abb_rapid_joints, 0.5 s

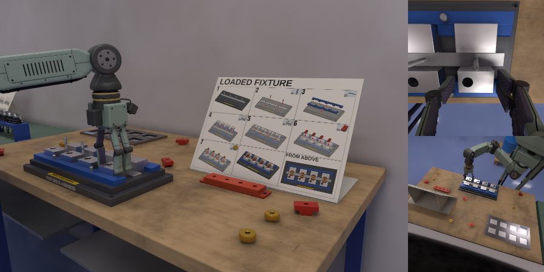R joints 95 107 -81 96 -72 97 -22, 587 -358 933, 0 0 -100, 42 -91 0, 72. Torso joints 596. Base. Camera 448 -1133 1164, 44 87 -22, 89 -46 -2
MoveAbsJ [95.2,106.9,-80.8,96.0,-72.1,97.0,-21.6], vmax, fine, tool0;
g_MoveTo 71.7;
Set_torso [596.3];
Set_base [0.0,0.0,0.0];

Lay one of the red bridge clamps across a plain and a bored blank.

MoveAbsJ [85.9,111.9,-84.4,77.2,-69.6,99.7,-2.2], vmax, fine, tool0;
g_MoveTo 41.7;
